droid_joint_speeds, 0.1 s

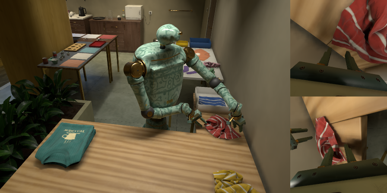R joints 20 -3 -76 82 -2 -55 148, 332 193 835, 55 55 -63, -45 -45 -77, 35. L joints 47 29 -52 72 64 -109 -38, 536 321 867, 12 33 -94, -97 24 -4, 43. Torso joints 415. Base. Camera 1043 -873 1801, -70 50 -51, 59 81 0

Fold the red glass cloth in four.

[0.10, -0.17, 0.03, -0.27, 0.02, 0.11, -0.04, 0.68, 0.00, -0.19, -0.20, -0.58, -0.39, 0.62, -0.51, 0.61, 0.000, 0.000, 0.000, 0.00]
